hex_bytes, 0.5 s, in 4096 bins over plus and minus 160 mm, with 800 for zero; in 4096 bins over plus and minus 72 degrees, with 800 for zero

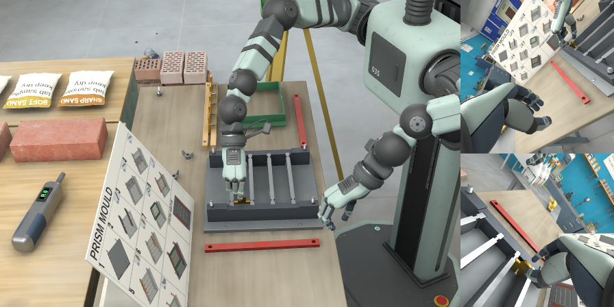R -24 987 1077, 0 100 -1, -2 -1 -100, 7, tips 13 26 104, 13 54 105, 5 37 55, -8 36 48. L 183 917 912, -1 100 0, 98 1 22, 22, tips 13 -22 105, 17 -57 105, 3 -56 105, -11 -57 102. Base. Camera 1065, -3 63 78, 100 5 0

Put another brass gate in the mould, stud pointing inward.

7104846CF8017F29F6DE87FF7F780D7FD7E98008018018398017F28348068027FC800800800BBB800800800800800800800800800800800800800800800
